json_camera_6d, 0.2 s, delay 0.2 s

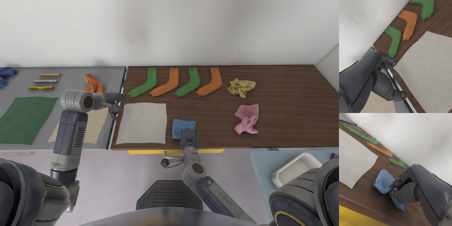R 68 111 687, 0 7 100, 0 -100 7, 0, tips 16 39 124, 22 52 126, 3 46 124, -12 47 122, -27 49 110. L -239 -15 660, 0 54 84, -26 81 -52, 74, tips 15 -2 124, 21 -91 125, 4 -91 126, -13 -92 121, -27 -93 108. Base. Head 0 57. Camera 1469, 0 -54 -84
{"right": {"position": [0.068, 0.111, 0.687], "rotation": [-1.000, 0.002, -0.002, -0.002, -0.998, 0.070], "gripper": 0.000, "thumb": [0.016, 0.039, 0.124], "index": [0.022, 0.052, 0.126], "middle": [0.003, 0.046, 0.124], "ring": [-0.012, 0.047, 0.122], "little": [-0.027, 0.049, 0.110]}, "left": {"position": [-0.239, -0.015, 0.660], "rotation": [0.966, 0.220, -0.135, -0.258, 0.813, -0.522], "gripper": 0.074, "thumb": [0.015, -0.002, 0.124], "index": [0.021, -0.091, 0.125], "middle": [0.004, -0.091, 0.126], "ring": [-0.013, -0.092, 0.121], "little": [-0.027, -0.093, 0.108]}, "base": [0.000, 0.000, 0.000], "head": [-0.001, 1.001]}

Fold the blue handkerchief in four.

{"right": {"position": [0.068, 0.118, 0.686], "rotation": [-1.000, 0.002, -0.002, -0.002, -0.998, 0.070], "gripper": 0.001, "thumb": [0.021, 0.079, 0.101], "index": [0.019, 0.026, 0.113], "middle": [0.006, 0.038, 0.119], "ring": [-0.012, 0.047, 0.122], "little": [-0.027, 0.050, 0.110]}, "left": {"position": [-0.239, -0.015, 0.660], "rotation": [0.966, 0.220, -0.135, -0.258, 0.813, -0.522], "gripper": 0.074, "thumb": [0.015, -0.002, 0.124], "index": [0.021, -0.091, 0.125], "middle": [0.004, -0.092, 0.125], "ring": [-0.013, -0.092, 0.121], "little": [-0.027, -0.093, 0.108]}, "base": [0.000, 0.000, 0.000], "head": [-0.001, 1.001]}
